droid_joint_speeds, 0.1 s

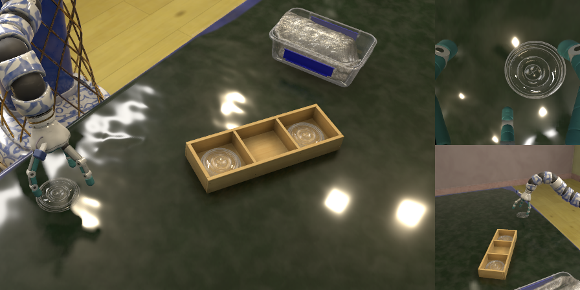R joints -24 20 35 17 49 -38 149, 901 -354 896, 42 3 -91, -82 -41 -40, 128, tips 0 -72 147, 62 36 147, -62 36 147. Torso joints 379. Camera 1733 -680 1951, -49 48 -73, 64 77 8

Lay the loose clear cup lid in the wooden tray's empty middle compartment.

[0.39, 0.02, -0.20, 0.02, 0.12, -0.01, 0.17, 0.10, 0.000, 0.000, 0.000, 0.000, 0.000, 0.000, 0.000, 0.000, 0.000, 0.001]
